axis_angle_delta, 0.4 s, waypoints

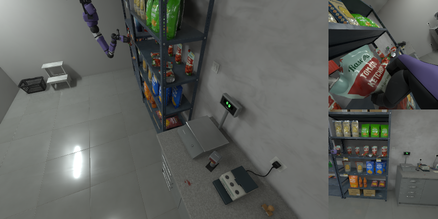R 380 395 437, 19 96 -18, 97 -17 15, 41, tips 16 11 123, 20 68 123, 4 65 124, -13 69 120, -28 61 108. Base. Camera 2378 65 1101, -65 27 -71, 38 92 0

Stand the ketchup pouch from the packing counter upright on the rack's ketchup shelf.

position: -4.7 11.4 -1.9; rotation: 0.10 0.11 0.99 9.6; gripper: 2.5; thumb: -0.1 0.8 -0.2; index: 0.0 -0.5 -0.1; middle: 0.0 -0.3 -0.1; ring: 0.0 -0.2 0.0; little: 0.0 -0.1 0.0
base: 0.0 0.0 0.0
